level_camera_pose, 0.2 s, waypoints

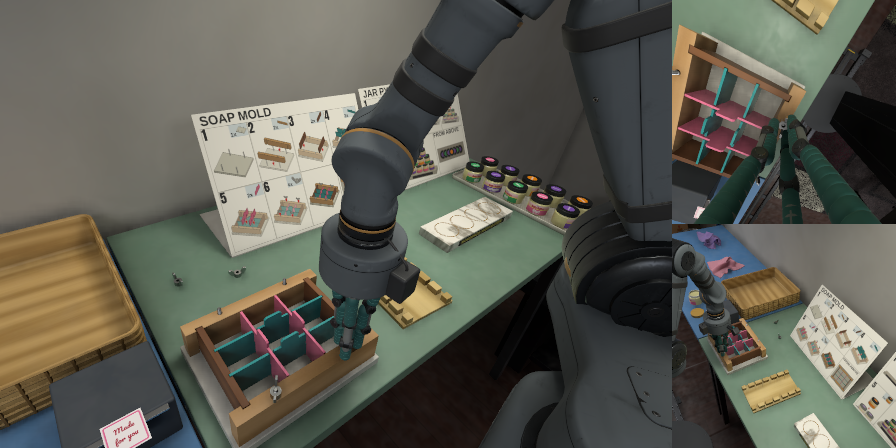R 53 449 353, 0 100 1, 95 0 31, 15. Base. Camera 539, 5 57 82, 100 -8 0
R513612338500600501595500531015 B500500500

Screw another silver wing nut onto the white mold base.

R514613338500600501587500550000
